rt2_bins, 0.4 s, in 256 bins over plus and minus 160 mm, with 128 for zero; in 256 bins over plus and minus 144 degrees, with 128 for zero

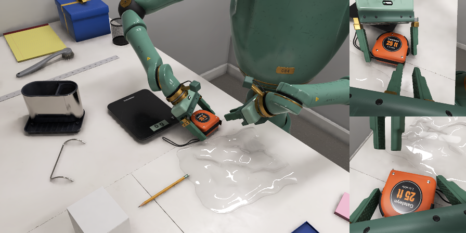R 346 -253 21, 16 71 -69, 98 -21 1, 110. L 346 -179 69, -43 -60 -67, -82 58 0, 20. Camera 1116 -276 705, -76 -8 -65, -11 99 1

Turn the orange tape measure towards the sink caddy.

0 128 128 130 128 128 127 10 125 117 94 128 128 126 208
